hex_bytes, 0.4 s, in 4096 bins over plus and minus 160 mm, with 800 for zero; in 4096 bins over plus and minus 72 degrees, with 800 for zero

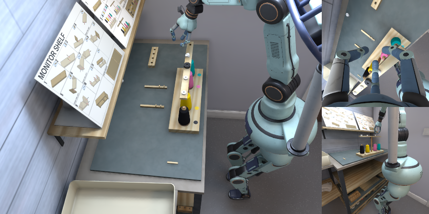R 26 888 1102, -35 94 3, 93 35 -7, 37, tips 0 -26 147, 23 13 146, -23 13 146. Base. Camera 2053, -6 79 61, 100 8 0

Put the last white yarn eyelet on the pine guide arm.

800800800800800800BDB8008008008008008008008008007E16AC800
